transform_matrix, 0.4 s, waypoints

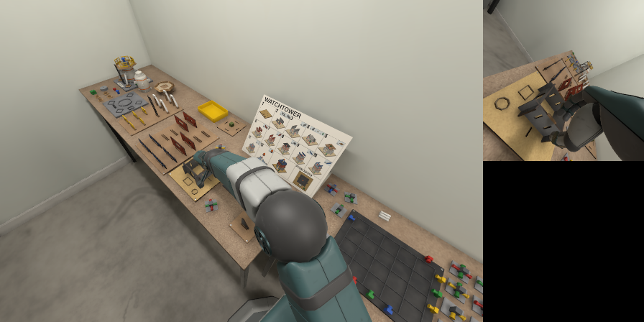R 175 717 96, 25 14 -96, -14 98 11, 31, tips 15 24 124, 24 70 125, 6 70 125. Base. Head 52 50. Camera -13 235 732, 39 51 -77, 79 -61 0
matrix: -0.959 -0.137 0.247 0.175 -0.105 0.985 0.140 0.717 -0.263 0.109 -0.959 0.096; gripper: 0.031; thumb: 0.015 0.024 0.124; index: 0.024 0.070 0.125; middle: 0.006 0.070 0.125
base: 0.000 0.000 0.000
head: 0.914 0.874

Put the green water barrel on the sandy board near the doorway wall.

matrix: -0.979 0.139 0.148 0.232 0.148 0.987 0.054 0.568 -0.139 0.075 -0.987 0.101; gripper: 0.032; thumb: 0.015 0.023 0.124; index: 0.024 0.071 0.125; middle: 0.006 0.071 0.125
head: 0.912 0.874
